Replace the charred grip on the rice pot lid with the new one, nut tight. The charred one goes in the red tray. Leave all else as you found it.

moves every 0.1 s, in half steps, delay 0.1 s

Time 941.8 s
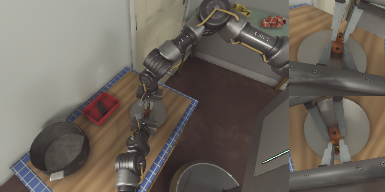C551 R510662361500600500405500531013e558562386 L509665357519534592598500479026e490636230

R498502501500618500500
R498502501500618500500
R498502501500618500500
R498502501500618500500e499524507
R498502501500616500500e502504504
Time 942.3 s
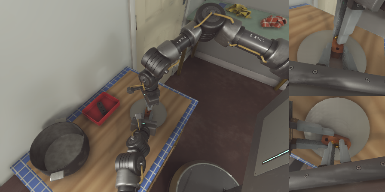C551 R510662361500600500486500599013e559570390 L509665357519534592598500479026e490636230

R500502500500616500500
R500502500500616500500e500500500
R501502502500616500500
R501502502500618500500e499496498
R501502502500618500500
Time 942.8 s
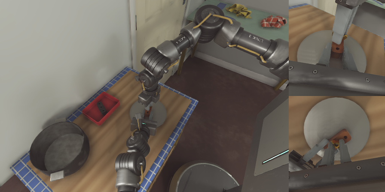C551 R510662361500600500575500566013e559571390 L509665357519534592598500479026e490636230

R501502502500618500500e499498498
R501502502500616500500e499500498
R501502502500616500500e497496495
R501502502500616500500e500500500
R501502502500616500500e499498498
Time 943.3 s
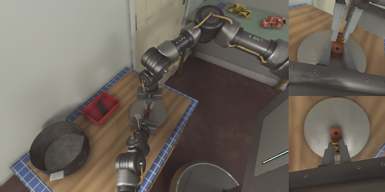C551 R510662361500600500598500481013e559571390 L509665357519534592598500479026e490636231

R501502502500616500500
R501502502500616500500e500500500
R501502502500616500500
R500502500500618500500e498498496
R500502500500616500500
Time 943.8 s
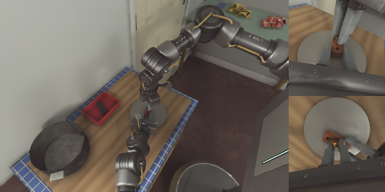C551 R510662361500600500529500404013e559571390 L509665357520534592598500479026e490636230

R500502500500618500500
R500500500500610500532e497510499
R500500500500572500500
R500498500e501486497
hold
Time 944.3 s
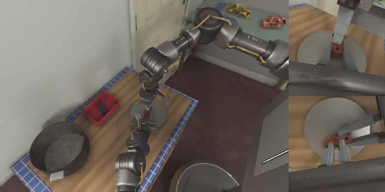C551 R510662361500600500449500414026e559572391 L509665357519534592598500479026e490636231

hold
hold
hold
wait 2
R497500499499458498500
R498498501499414498500
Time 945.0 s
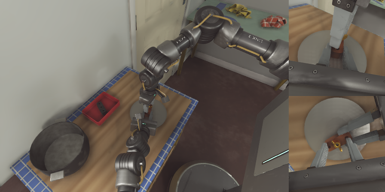C551 R510661361500600500450500413045e559571390 L509665357519534592598500479026e490636230

R500498500500388500500
R502498499500386500500e502466490
R500496500500384500500
R500496500500384500500
R500498500500386500500
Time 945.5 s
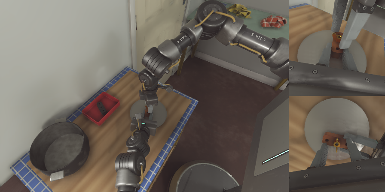C551 R510661361500600500541500409045e559564387 L509665357519534592598500479026e490636230

R499498503500388500500e499472483
R499498503500386500500
R500500500500384500500
R502500499500386500500e501488493
R500500500500388500500e501494497
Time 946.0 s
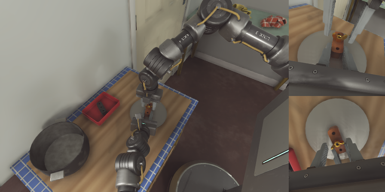C551 R510661361500600500599500483045e559558384 L509665357519534592598500479026e490636231

R498500501500386500500e500500500
R498500501500386500500e501500502
R500500500500386500500
R500500500500388500500e500500500
R500500500500386500500e499506503
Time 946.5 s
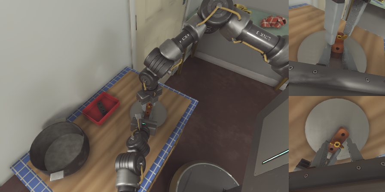C551 R510660361500600500569500572045e559558383 L509665357519534592598500479026e490636230

R500502500499386498500
R501500502500386500500e501500502
R500500500500384500500
R500500500500386500500e502502504
R498500501500386500500e501502502
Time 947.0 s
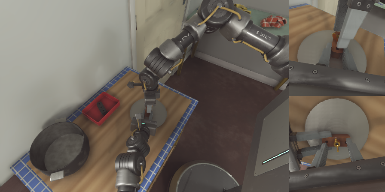C551 R510660361500600500478500598045e559558383 L509665357519534592598500479026e490636230

R500500500498386501500e503500505
R501500502500386500500e499504503
R501500502500386500500
R500502500499384498500e499502498
R500500500500386500500e500500500
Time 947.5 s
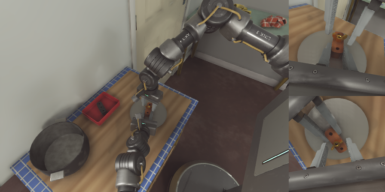C551 R510661361500600500411500545045e559558384 L509665357519534592598500479026e490636230

R499500498500386500500e500500500
R500500500500386500500
R500500500500392500500
R500504500500418500500
R501506502500448500460
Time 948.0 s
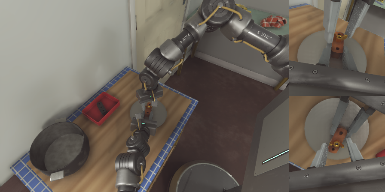C551 R510661361500600500412500452045e559556382 L509665357519534592598500479026e490636230

R501508502500474500460
R500506500500488500460
R500506500500496500460
R498502501500500500470
hold
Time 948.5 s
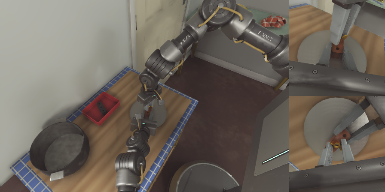C551 R510662361500600500427500431014e558556381 L509665357519534592598500479026e490636231

hold
hold
hold
R500500500500544500500
R500500500500588500500
R500500500500614500500
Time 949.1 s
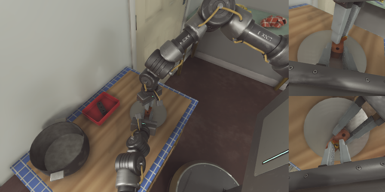C551 R510662361500600500416500446013e558556381 L509665357519534592598500479026e490636231

R500500500500616500500
R500500500500616500500
R497500499500616500500
R498500501500616500500
R500500500500616500500
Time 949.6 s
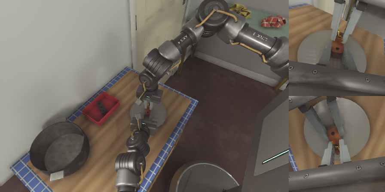C551 R510662361500600500414500550013e559565387 L509665357519534592598500479026e490636230

R500500500500616500500
R500500500500616500500
R500500500500616500500
R500500500500616500500e501516506
R500500500500616500500e501502502
